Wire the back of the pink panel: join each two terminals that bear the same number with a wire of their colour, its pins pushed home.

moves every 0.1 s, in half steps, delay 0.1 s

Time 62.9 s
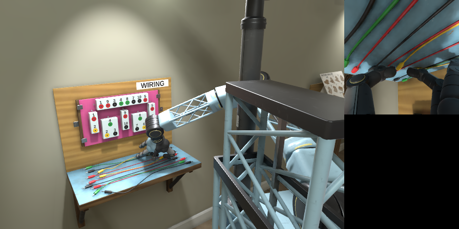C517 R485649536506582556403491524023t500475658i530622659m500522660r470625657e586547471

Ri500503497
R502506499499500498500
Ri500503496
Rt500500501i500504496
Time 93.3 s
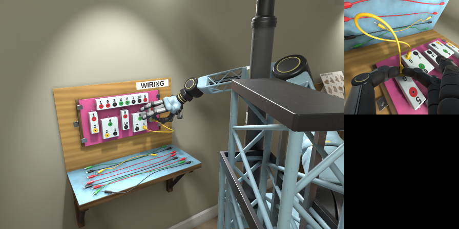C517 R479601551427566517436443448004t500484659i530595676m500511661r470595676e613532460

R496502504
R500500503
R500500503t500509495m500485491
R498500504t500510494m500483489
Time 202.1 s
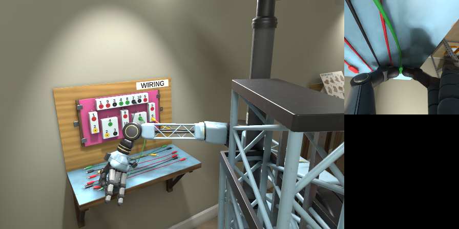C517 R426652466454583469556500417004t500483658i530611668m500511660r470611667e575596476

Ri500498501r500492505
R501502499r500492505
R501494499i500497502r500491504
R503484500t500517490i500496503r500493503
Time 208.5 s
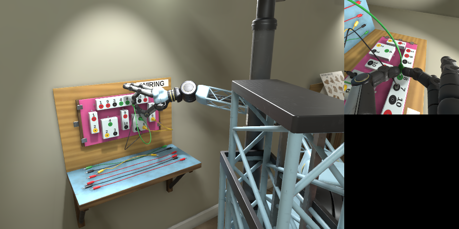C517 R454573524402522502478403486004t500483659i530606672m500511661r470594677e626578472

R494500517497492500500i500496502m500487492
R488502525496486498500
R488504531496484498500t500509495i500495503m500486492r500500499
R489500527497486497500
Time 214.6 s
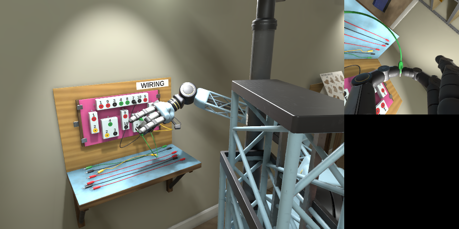C517 R465593482425551459505442419003t500483660i530595676m500510662r470595676e623592474

R453552465530474496500
R448552466530474496500e416490514
R448556469530474496500e416492511
R444558473530476496500e412494509
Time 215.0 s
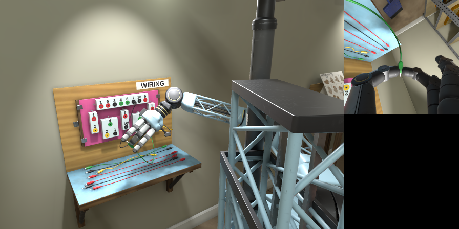C517 R455604474434562457520459411003t500483660i530595676m500510662r470595676e611591476

R443558475530476496500
R440560477530474496500
R440564483530474496500
R440562486530476496500
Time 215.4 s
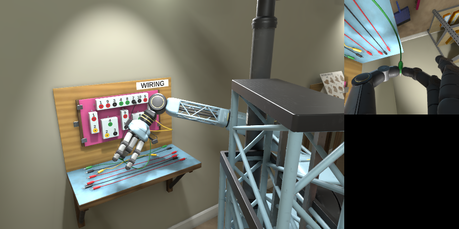C517 R443617469443572459536477410003t500483660i530595676m500510662r470595676e596590478

R439562489528478498500e407500495
R446564490524480499500e414510494
R455568493521484499500e429512493
R470566495516490499500e445518494
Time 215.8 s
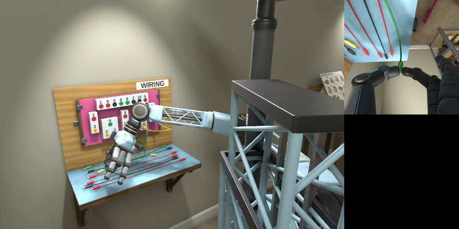C517 R431630467451580465551493414003t500483660i530595676m500510662r470595676e581590477

R480566494510494499500
R490560496
R496554496t500517488m500476483r500499500
R500538500501500501500t500516489i500499501m500478485
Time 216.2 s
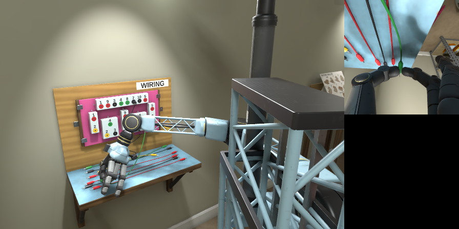C517 R426643466454583468556499417003t500483660i530595676m500510662r470595676e575594476

R501526499t500513492i500497501m500482489r500497501
R503514500t500510493i500498501m500486492r500498501
R503510500r500500501
Ri500501500r500501500
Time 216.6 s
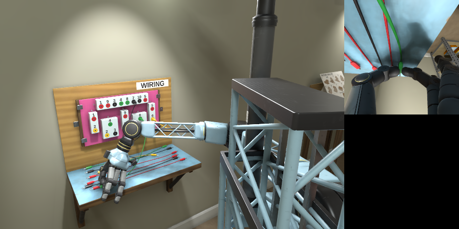C517 R426649466454583469556500417003t500483660i530592677m500510662r470593677e575596476

Rt500511493i500501499m500485491
Rm500486491
R501502499t500510494r500501499
Ri500501500
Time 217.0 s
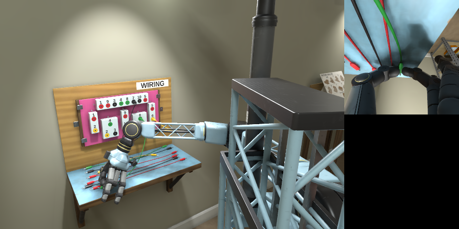C517 R426649466454583469556500417003t500483660i530593676m500510662r470594677e575597476

Rt500509495m500488493
Rt500504498m500495497
Rt500499500i500499500m500501500r500499501
hold
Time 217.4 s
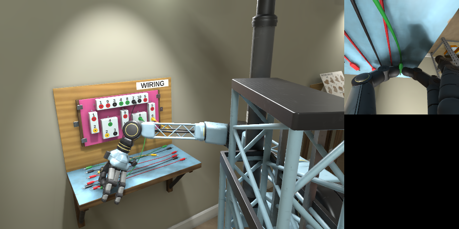C517 R426650466454583469556500417004t500483660i530594676m500510662r470594676e575597476

Rm500501500
Rt500498500i500506497m500503500r500505498
Rt500496499i500516492m500506499r500517491
Rt500493499i500522488m500508499r500521487
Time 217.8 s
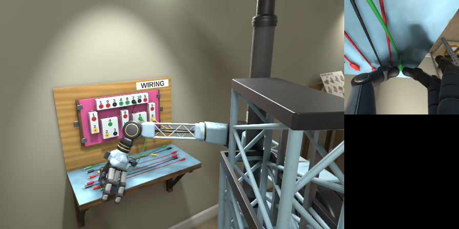C517 R426650466454583469556500417007t500482660i530596675m500512662r470596676e575597476

Rt500493499i500520488m500508499r500520487
Rt500496499i500514490r500515489
Rt500499499i500510492m500503499r500510492
Rr500506495
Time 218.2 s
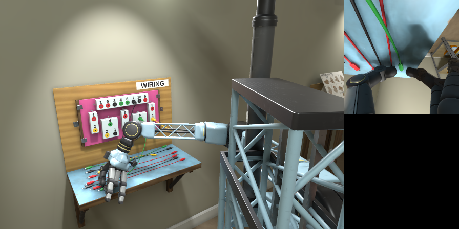C517 R426650466454583469556500417021t500476658i530619662m500521661r470620661e575597476

Rt500501500
hold
Ri500501499
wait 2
R503496500
R503488500
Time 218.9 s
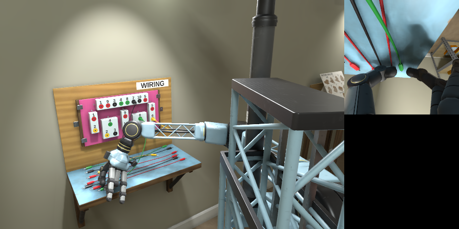C517 R426650466454583469556500417021t500477658i530624657m500521660r470624657e575597476

R503472500
R503458500
R504444502e482474498
R506438503
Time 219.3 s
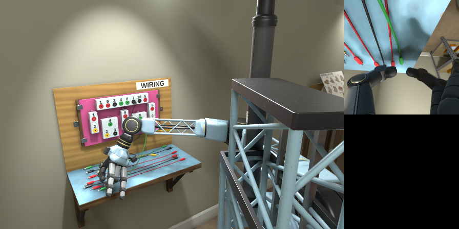C517 R426643466454583469556500417021t500477658i530624657m500521660r470624657e575593476

R506448503
R504464502
R501482501
R501492501
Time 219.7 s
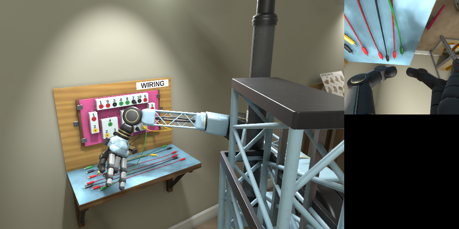C517 R426634467454583469556500417021t500477658i530624657m500521660r470624657e575588476

hold
hold
R503500500500502500500
R501502499500504500500
R501500499500506500500
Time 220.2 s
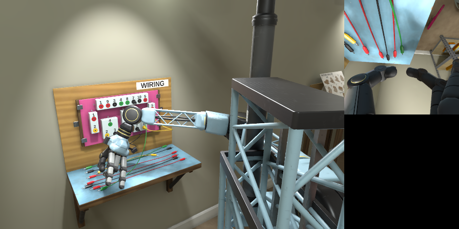C517 R426633467454583469555500417021t500477658i530624657m500521660r470624657e575587476

R501500499500508500500
R501500499500508500500
R501502499500508500500e487504498
R501502499500506500500
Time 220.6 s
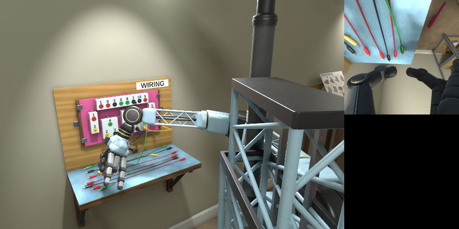C517 R426633467452583471551500414021t500477658i530624657m500521660r470624657e576586477

R501500499500506500500
hold
hold
hold
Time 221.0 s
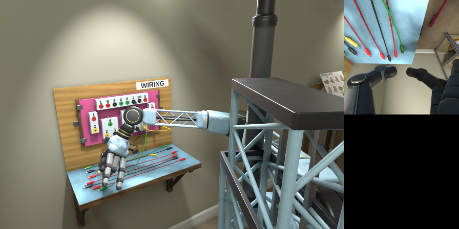C517 R426633467451583473548500412021t500477658i530624657m500521660r470624657e577586477

hold
R501512499
R501526499
R499546499
R497560497e482534498
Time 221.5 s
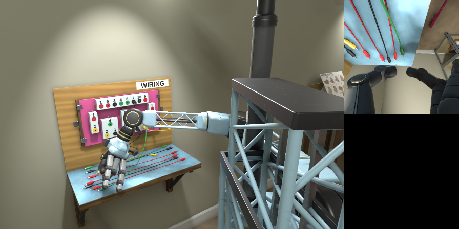C517 R426636467451583473548500412021t500477658i530624657m500521660r470624657e577587477

R499564496e483540500
R499558496
R501544499
R501532499
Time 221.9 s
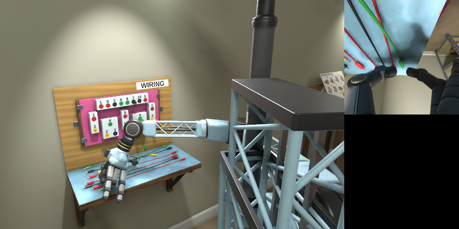C517 R425648466452583473548500412021t500477658i530624657m500521660r470624657e576593477

R503520500
R501514499
R501508499500498500500
hold
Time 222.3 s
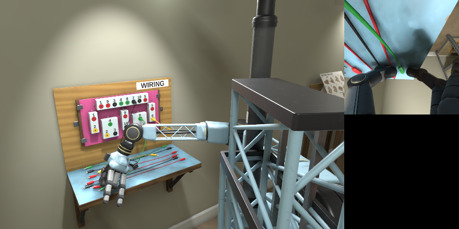C517 R425652466451583473548500412021t500477657i530624657m500521660r470624657e576595477

hold
hold
Rt500499501
Rt500500501m500499500
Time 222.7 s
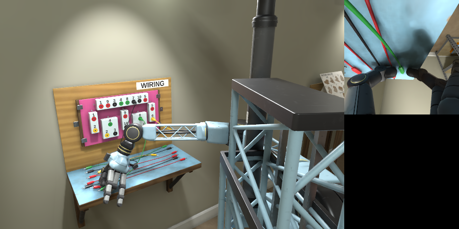C517 R425652466451583473549500413021t500477657i530624657m500521660r470624657e576595477

Rt500503501m500496500
Rt500504501m500495500
Rt500499501m500495500
R502508496m500495500
Rm500495500
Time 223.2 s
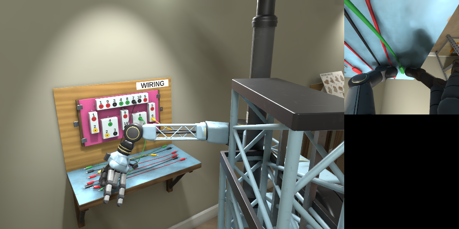C517 R425651466451583473549500413015t500478658i530624657m500517660r470624657e576595477

Rm500495500
Rt500499501m500495500
Rm500495500
Rm500495500
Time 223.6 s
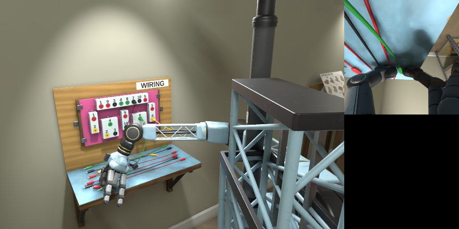C517 R425652466451583473549500413010t500477657i530624657m500511660r470624657e576595477

R501506499m500495500
Rt500502500m500497498
Rt500509498i500495504m500489493r500496504
Rt500515494i500493506m500480486r500493506
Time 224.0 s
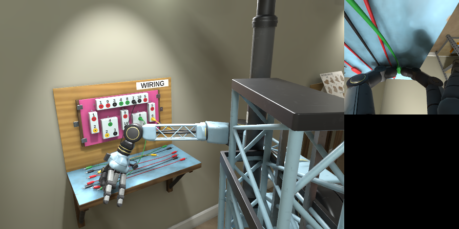C517 R425652466451583473549500413006t500477657i530624657m500507660r470624657e576595477

Ri500493506m500481487r500493506
Rt500515494i500492506m500480487r500492506
Rt500515493i500492506m500479486r500492506
Rt500516492i500492506m500478485r500492506
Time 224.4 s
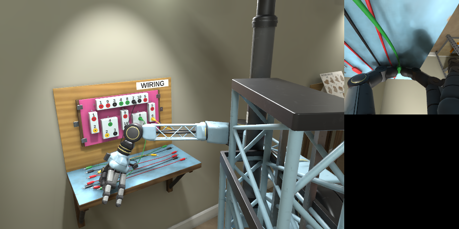C517 R425651466451583473549500413004t500479657i530617664m500507660r470617664e576595477

Rt500516492i500492505m500477484r500492505
R502506496t500517491i500492505m500476483r500494504
R502504496
R503496497t500518490i500493504m500475482r500494503
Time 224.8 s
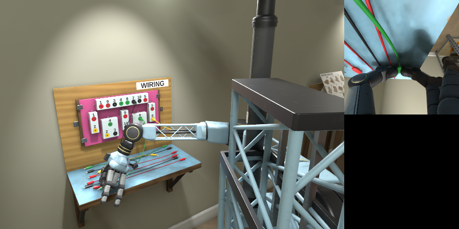C517 R425651466451583473549500413004t500479658i530606671m500507660r470607670e576595477

R504486499e487500501
R508470503t500517491i500495503m500475482r500496502e493494498
R510460507t500513493i500495502m500479486r500494503e492484500
R508462509t500510495i500495502m500484490r500493503e490484498
